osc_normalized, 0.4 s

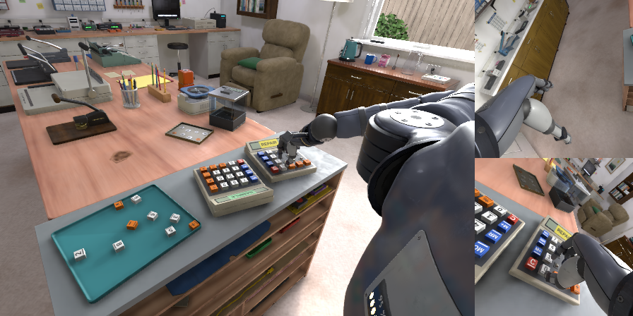R 208 -620 65, 7 -10 -99, 55 -83 12, 15, tips 15 26 124, 15 68 126, 7 45 65, -10 41 58, -22 41 52. L 503 197 294, 0 0 -100, -100 0 0, 96, tips 15 12 123, 21 -106 124, 4 -106 125, -13 -107 122, -28 -104 102. Base. Camera 255 123 534, 13 -83 -55, -98 -19 6

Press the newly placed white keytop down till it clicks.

[0.076, -0.120, 0.004, 0.000, 0.000, 0.000, 0.35, 0.000, -0.058, 0.000, -0.001, 0.054, -0.006, -0.006, 0.000, 0.030, 0.001, 0.001, 0.022, -0.001, 0.001, 0.036, 0.000, 0.000, 0.000, 0.000, 0.000, 0.000, -1.00, 0.000, 0.000, 0.000, 0.000, 0.000, 0.000, 0.000, 0.000, 0.000, 0.000, 0.000, 0.000, 0.000, 0.000, 0.000, 0.000, 0.000, 0.000]
